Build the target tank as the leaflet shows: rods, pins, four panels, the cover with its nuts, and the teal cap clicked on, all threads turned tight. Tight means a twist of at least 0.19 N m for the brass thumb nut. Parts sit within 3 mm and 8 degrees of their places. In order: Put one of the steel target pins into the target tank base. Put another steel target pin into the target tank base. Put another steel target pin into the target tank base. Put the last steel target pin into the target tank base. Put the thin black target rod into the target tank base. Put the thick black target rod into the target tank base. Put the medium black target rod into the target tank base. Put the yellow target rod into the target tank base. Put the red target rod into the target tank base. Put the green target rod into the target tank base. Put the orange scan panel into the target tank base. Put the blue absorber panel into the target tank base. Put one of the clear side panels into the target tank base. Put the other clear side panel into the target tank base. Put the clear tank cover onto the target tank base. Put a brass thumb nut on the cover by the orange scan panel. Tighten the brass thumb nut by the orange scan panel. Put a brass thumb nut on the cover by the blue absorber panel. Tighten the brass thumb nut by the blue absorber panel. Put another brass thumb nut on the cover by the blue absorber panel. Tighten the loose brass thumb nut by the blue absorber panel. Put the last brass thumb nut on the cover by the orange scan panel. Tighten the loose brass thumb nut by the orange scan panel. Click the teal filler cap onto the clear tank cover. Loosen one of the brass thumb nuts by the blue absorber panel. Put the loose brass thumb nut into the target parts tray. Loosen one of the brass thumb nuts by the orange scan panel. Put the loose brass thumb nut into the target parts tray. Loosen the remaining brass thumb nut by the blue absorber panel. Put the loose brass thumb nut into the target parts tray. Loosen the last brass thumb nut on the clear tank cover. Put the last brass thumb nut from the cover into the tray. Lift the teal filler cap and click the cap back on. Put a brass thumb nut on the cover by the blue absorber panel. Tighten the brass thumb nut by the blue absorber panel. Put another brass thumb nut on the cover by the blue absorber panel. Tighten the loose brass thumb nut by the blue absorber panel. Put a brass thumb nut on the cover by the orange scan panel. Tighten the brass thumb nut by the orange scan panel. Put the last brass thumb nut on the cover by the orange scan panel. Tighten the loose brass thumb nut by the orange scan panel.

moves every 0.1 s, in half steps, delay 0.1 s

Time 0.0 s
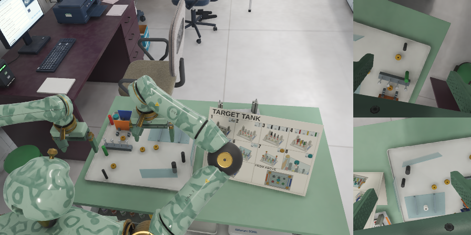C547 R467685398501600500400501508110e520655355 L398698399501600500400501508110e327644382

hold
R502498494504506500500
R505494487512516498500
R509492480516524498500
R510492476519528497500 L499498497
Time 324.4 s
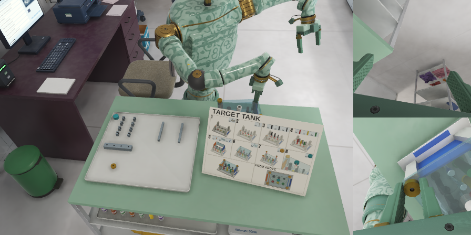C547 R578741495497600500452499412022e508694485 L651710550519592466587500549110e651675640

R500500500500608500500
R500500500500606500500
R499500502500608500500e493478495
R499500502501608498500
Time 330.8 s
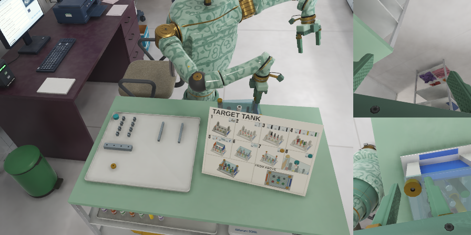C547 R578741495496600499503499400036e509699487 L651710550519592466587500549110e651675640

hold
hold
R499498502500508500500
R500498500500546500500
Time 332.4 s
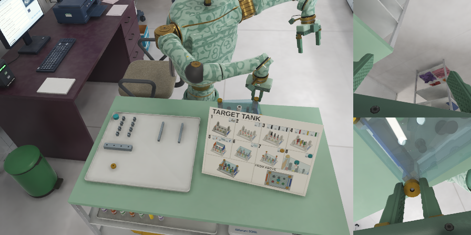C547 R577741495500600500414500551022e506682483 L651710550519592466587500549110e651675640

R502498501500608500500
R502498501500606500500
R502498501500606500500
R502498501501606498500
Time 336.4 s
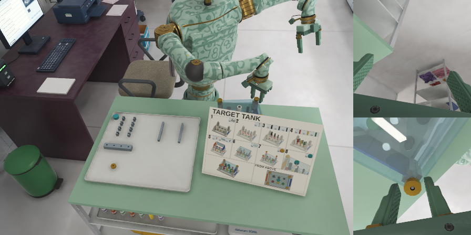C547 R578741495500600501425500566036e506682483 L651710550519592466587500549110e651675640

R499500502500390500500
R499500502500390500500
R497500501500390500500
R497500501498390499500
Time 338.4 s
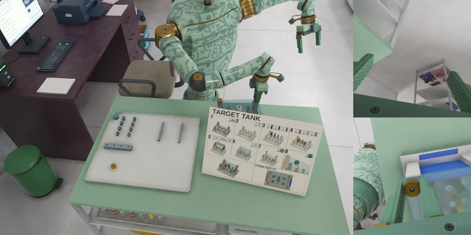C547 R578741495496600499503499400023e509699487 L651710550519592466587500549110e651675640

R500500500501584498500
R500500500501602498500
R500498500500604500500
R499498502500606500500e495476491
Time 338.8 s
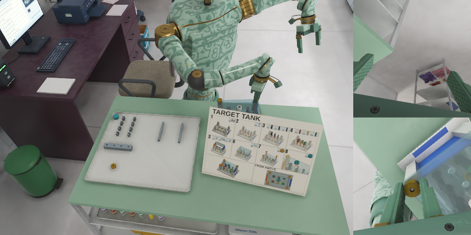C547 R578741495497600501445499416022e508695486 L651710550519592466587500549110e651675640

R499498502500606500500
R499498502500604500500
R499498502500604500500
R499498502500604500500
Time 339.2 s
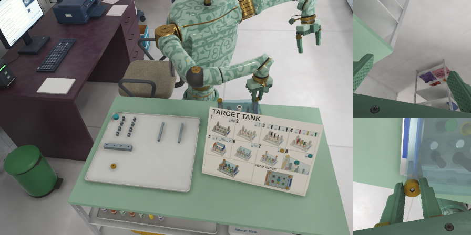C547 R577741495499600501402499480022e506689484 L651710550519592466587500549110e651675640

R499498502500604500500
R499498502500604500500
R501498503500606500500
R501498503500606500500
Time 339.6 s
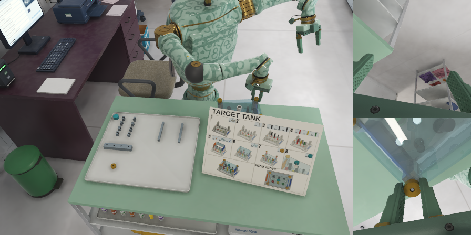C547 R577741495500600500417500556022e506682483 L651710550519592466587500549110e651675640

R502498501501604498500
R502498501501606498500
R502498501500604500500
R502498501500596500500
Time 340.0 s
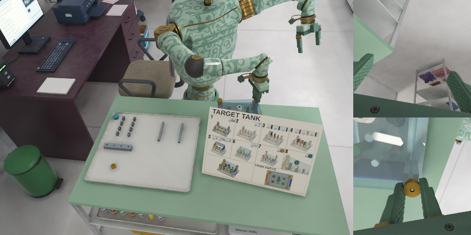C547 R577741495501600499481502598022e506675484 L651710550519592466587500549110e651675640

R502498501500586500500
R502498501501572498500
R502498501501556498500
R502498501500532500500
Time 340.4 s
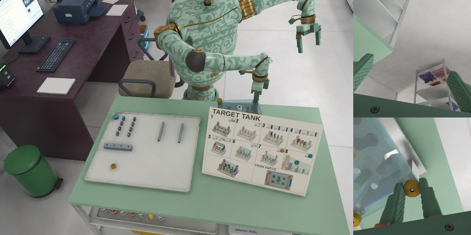C547 R577741495500600498540502592022e507669485 L651710550519592466587500549110e651675640

hold
hold
R502498501498530499500
R503498499498554499500
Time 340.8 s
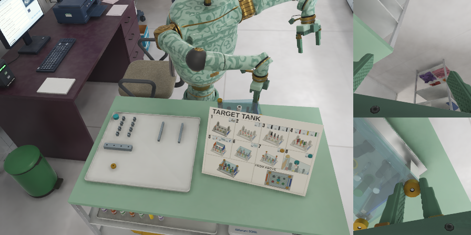C547 R577741495500600497550502587022e508668485 L651710550519592466587500549110e651675640

R501498498501540498500
R500498500501516498500
hold
hold
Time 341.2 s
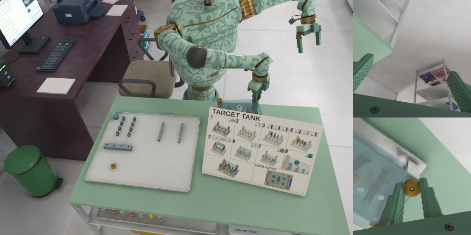C547 R577741495500600497569502573023e508666486 L651710550519592466587500549110e651675640

R500498500500502500513
hold
hold
hold
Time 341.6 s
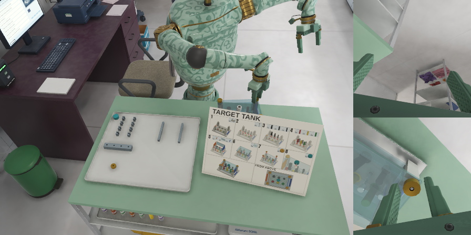C547 R577741495500600497569502572036e508666486 L651710550519592466587500549110e651675640

R499498502
R499484502
R496468500500498500503
R484462496
R471466492
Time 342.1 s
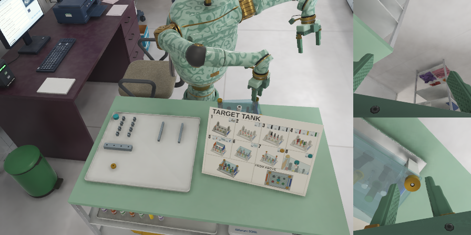C547 R577737495500600497569502572039e508664486 L651710550519592466587500549110e651675640

R446478488
R425490481
R409498474
R399500472
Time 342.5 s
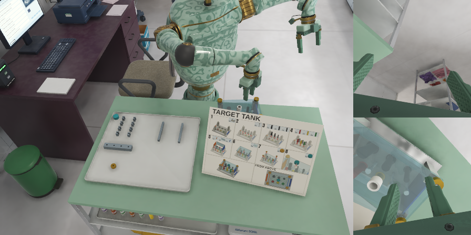C547 R564733491501600497569502572039e497660483 L651710550519592466587500549110e651675640

R391502471
R391502471
R391500469
R391500469
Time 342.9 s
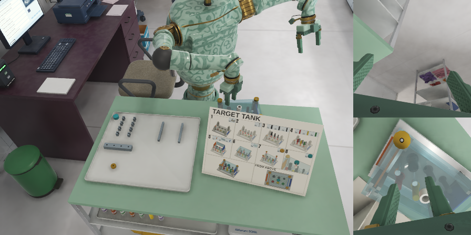C547 R542733485501600498569501572039e474659479 L651710550519592466587501549110e651675640

R392500467
R393500465
R394500463
R394502463
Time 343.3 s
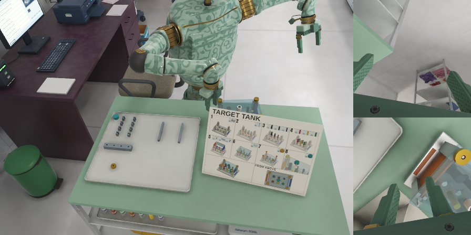C547 R519733478501600498569501572039e450662481 L651710550519592466587501549110e651675640

R394500459
R394500459
R396500458
R397500456
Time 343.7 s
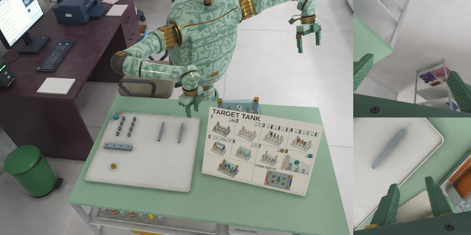C547 R496733469501600499569500573039e429669490 L651710550519592466587500549110e651675640

R398500454499502502500
R397500452
R397500450
R398500448
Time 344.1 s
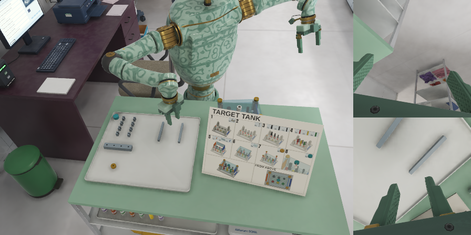C547 R475733459501600499569500572039e416675500 L651710550519592466587500549110e651675640

R398500448
R397500450
R397500450
R397502450
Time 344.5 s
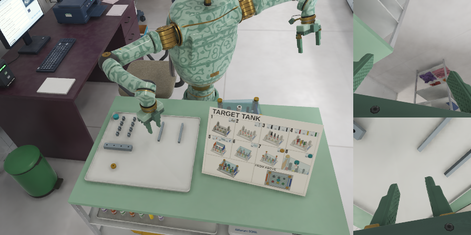C547 R453733449501600499569500572039e410679506 L651710550519592466587500549110e651675640

R398500448
R398500448
R400500449
R399500451
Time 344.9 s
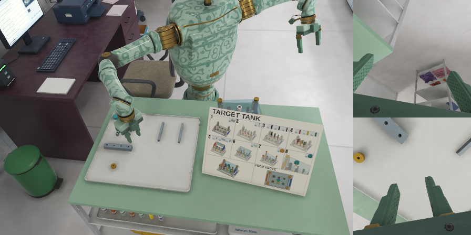C547 R432733438501600500569499572039e409680507 L651710550519592466587500549110e651675640

R403502452e521486472
R411506453e528482464
R423524461e534488460
R441544470
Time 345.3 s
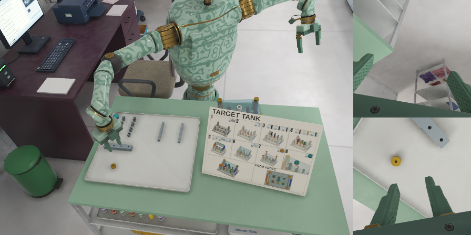C547 R412734428501600500569499572039e414677501 L651710550519592466587500549110e651674640

R467556481
R484560491
R494560498499500502500
R498558499
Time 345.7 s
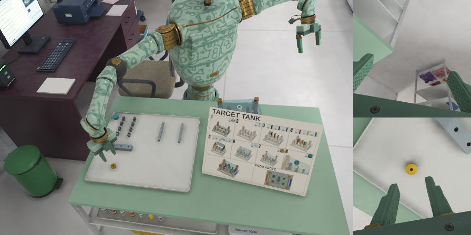C547 R406746425500600500569500572039e420679495 L651710550519592466587500549110e651675640

R498550499
R498538499
R500520500
hold
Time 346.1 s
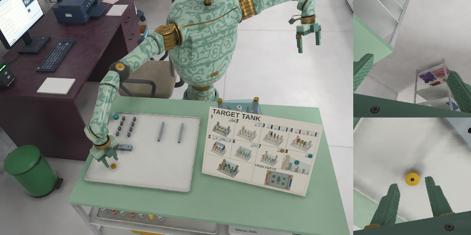C547 R406756425500600500569500572039e422683493 L651710550519592466587500549110e651675640

hold
R499518502
R499536502
R500534500
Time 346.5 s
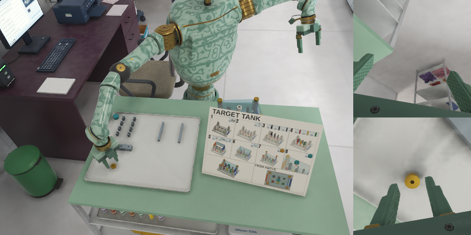C547 R406759425500600500569500572039e423684493 L651710550519592466587500549110e651675640

R500524500
hold
R499502502
hold
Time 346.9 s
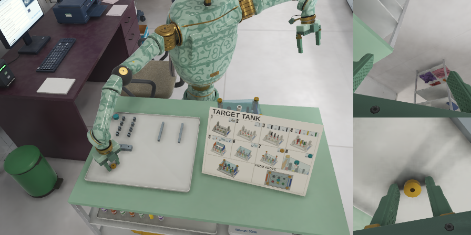C547 R406764425500600500569500572039e425687492 L651710550519592466587500549110e651675640

R500500500500500500461
hold
hold
hold
R500496500
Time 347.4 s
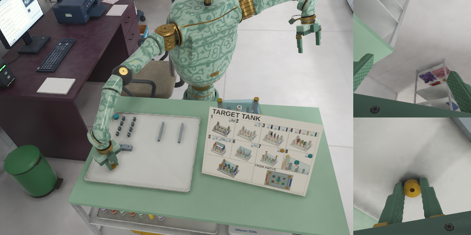C547 R406764425500600500569500572024e425687492 L651710550519592466587500549110e651675640

R500482500
R499466502
R499440502500494500500
R501418503500488500500
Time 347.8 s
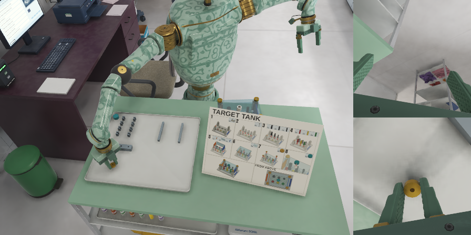C547 R406760425500600500569500572024e423686493 L651710550519592466587500549110e651675640

R501406503500484500500
R502400505500480500500
R513406514502478501500
R528418527502480501500
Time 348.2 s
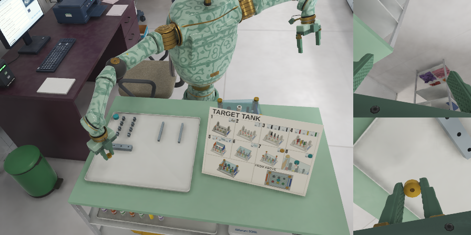C547 R406741425500600499560500580024e419679497 L651710550519592466587500549110e651675640

R547444544502480501500
R562470559502478501500
R573488568503478499500
R578496572503478499500
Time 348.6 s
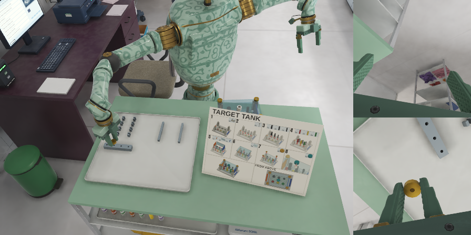C547 R416729433499600499547501588024e410679506 L651710550519592466587500549110e651675640

R580498573503476499500
R579500575503476499500
R580500573503478499500
R581502576503476499500e492512518
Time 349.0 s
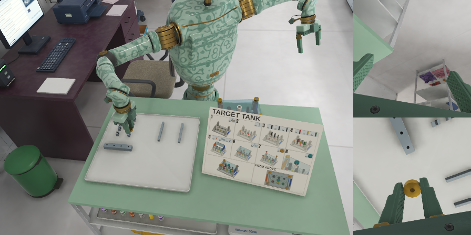C547 R432728448499600499532501595024e404682515 L651710550519592466587500549110e651675640

R582502574503476499500e497510512
R580502573504476500500e498506504
R582500574504476500500
R583502570503478499500
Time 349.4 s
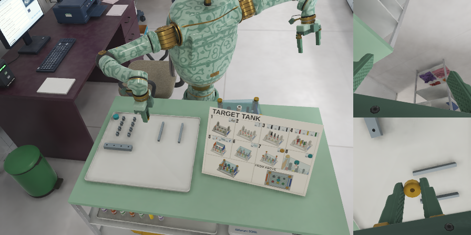C547 R449728464499600499515501599024e403684518 L651710550519592466587500549110e651675640

R587500565503478499500
R592500559503476499500
R597500548503476499500
R602502537503476499500
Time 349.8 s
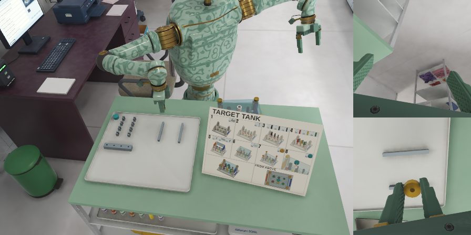C547 R468728477499600499498501600024e405682513 L651710550519592466587500549110e651675640

R605502525503476499500e565458423 Le500502500
R607500513503476499500
R607498500501476498500
R607500489501476498500
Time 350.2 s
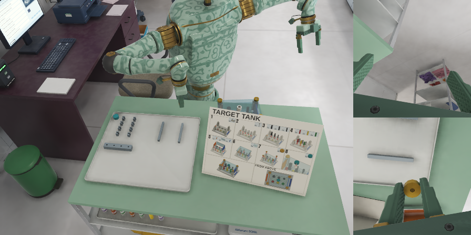C547 R489728482498600500481500598024e419673496 L651710550519592466587500549110e651675640

R603500477501478498500
R602500470501478498500
R601498463501478498500
R595498460499480497500
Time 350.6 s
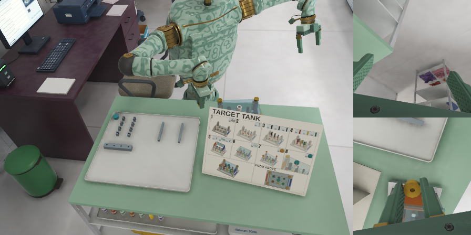C547 R511728477498600500465499594024e441668483 L651710550519592466587500549110e651675640

R581500463499486497500
R567502470
R543508481
R525514491
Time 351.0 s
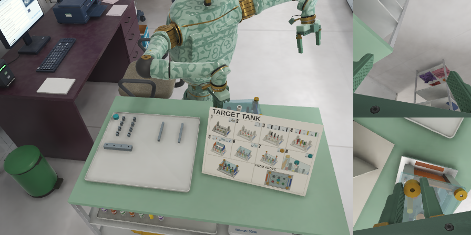C547 R529728469498600500456499590024e458668478 L651710550519592466587500549110e651675640

R510512496
hold
hold
hold
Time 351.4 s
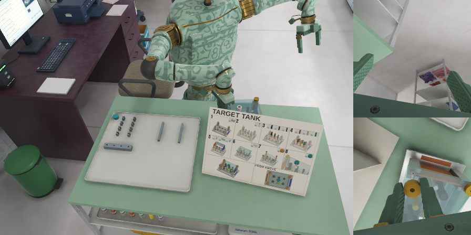C547 R532730468499600500455500590024e461669477 L651710550519592466587500549110e651675640

R499514502
R497528501503500499500
R497536501
R498534499501500498500
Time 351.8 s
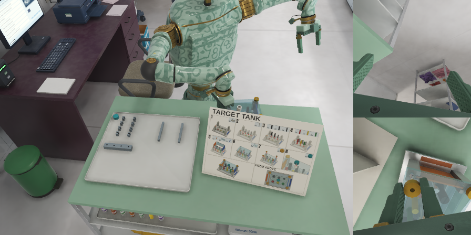C547 R532734468499600501456499590024e461671477 L651710550519592466587500549110e651675640

R498526499
R498516499
R499506502
hold
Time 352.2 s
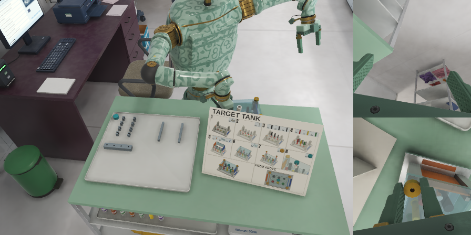C547 R532740468500600501455499590024e461675477 L651710550519592466587500549110e651675640

hold
hold
R500502500
R500504500
R499504502
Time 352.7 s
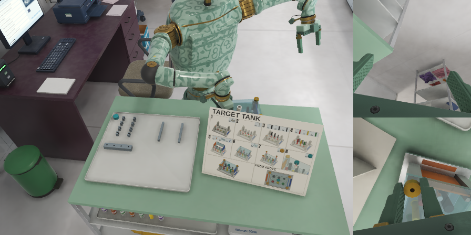C547 R532740468500600501455499590024e461675477 L651710550519592466587500549110e651675640

R499502502500506500500
R499502502500540500500
R499502502500576500500
R499502502500594500500e501474503
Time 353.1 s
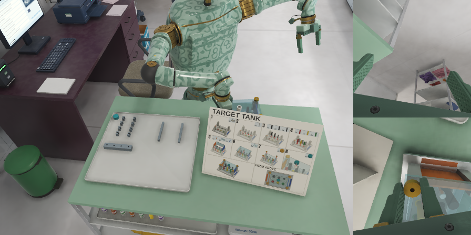C547 R532740468500600500474500597024e461674477 L651710550519592466587500549110e651675640

R499502502500598500500
R499502502500598500500
R499502502500596500500
R501502503500596500500
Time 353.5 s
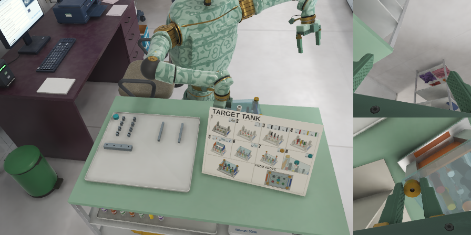C547 R532740468500600499545501589024e461669477 L651710550519592466587500549110e651675640

R501502503500598500500
R501502503500598500500
R499502502500596500500
R500502500500596500500e517470507
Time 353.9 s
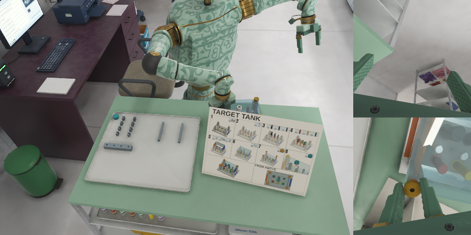C547 R532740468499600498593502537024e463664478 L651710550519592466587500549110e651675640

R500502500502596501500
R500502500500596500500
R500502500500594500500
R500502500500586500500
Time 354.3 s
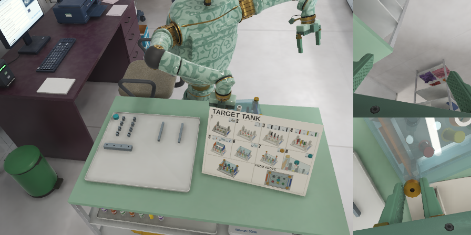C547 R532740468497600498594502466024e467658479 L651710550519592466587500549110e651675640

R500502500500570500500
R500502500500542500500
hold
hold
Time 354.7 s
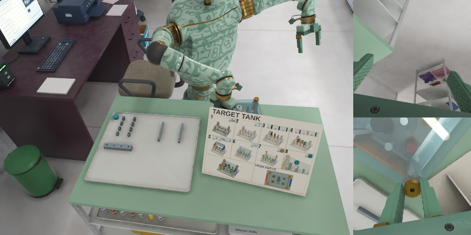C547 R532740468497600499572501430024e469654481 L651710550519592466587500549110e651675640

R499502502500498500512
hold
hold
R500498500500500500500
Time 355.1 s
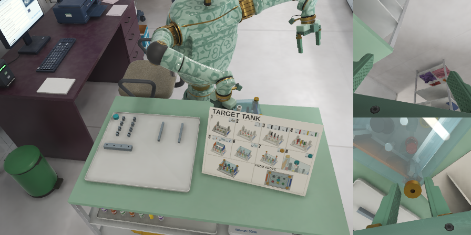C547 R532741468497600499572501431036e469654480 L651710550519592466587500549110e651675640

R500498500500494500500
R498498499500458500500
R498498499500418500500
R500498500500402500500
